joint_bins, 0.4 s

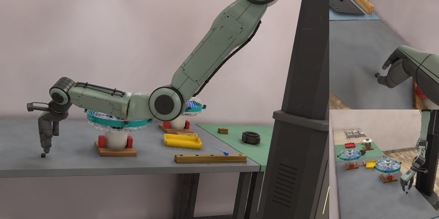R joints -26 25 68 -30 -67 51, 707 212 43, 4 -2 -100, 94 -34 4, 16, tips 20 32 149, 21 81 150, 8 53 82, -14 49 75. Torso joints 721. Base. Camera -369 885 466, 62 -76 -20, -75 -65 12

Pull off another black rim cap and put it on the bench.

137 135 159 121 76 140 37 127 129 128 128 128 128 128 128 130 128 128 130 128 128 128 128
